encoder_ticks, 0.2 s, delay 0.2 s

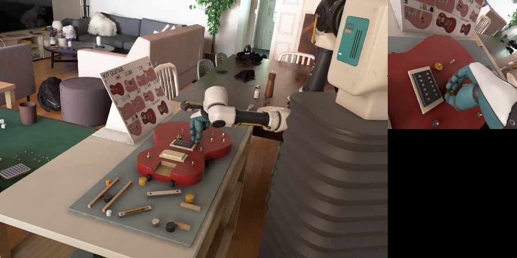R joints -5 8 100 -29 -90 81, 345 -375 68, 0 0 -100, 14 -99 0, 10, tips 16 35 124, 23 57 124, 6 63 126, -10 42 56, -22 41 51. Torso joints 444. Base. Camera 611 739 604, -20 -90 -40, -98 18 9
1993,2135,3191,1715,1021,2973,10,16,35,124,23,57,124,6,63,126,-10,42,56,-22,41,51,444,0,0,2048

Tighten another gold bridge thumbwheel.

1989,2136,3202,1716,1018,2966,11,16,33,124,22,57,124,6,63,126,-10,42,56,-21,41,51,444,0,0,2048
